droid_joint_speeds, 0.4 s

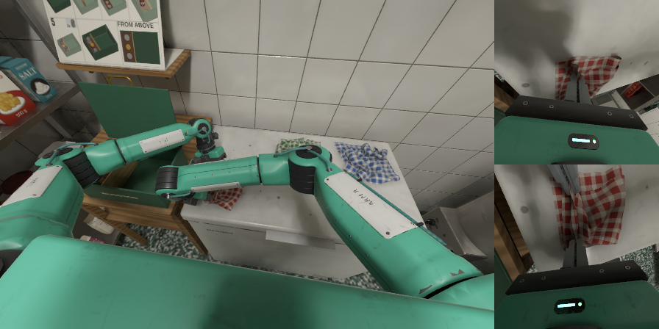R joints 70 -20 -103 77 -122 98 105, 436 211 31, 30 -26 -92, -11 -96 24, 2. L joints 59 42 -76 89 -83 84 29, 536 191 32, -36 -34 -87, -13 -90 41, 2. Torso joints 719. Base. Head 9 52. Camera 130 14 653, 61 9 -79, 15 -99 0

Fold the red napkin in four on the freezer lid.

[0.00, 0.00, 0.00, 0.00, 0.00, 0.00, 0.00, 0.67, 0.00, 0.00, 0.00, 0.00, 0.01, 0.00, 0.01, 0.67, 0.000, 0.000, 0.000, 0.000, 0.00, 0.00]
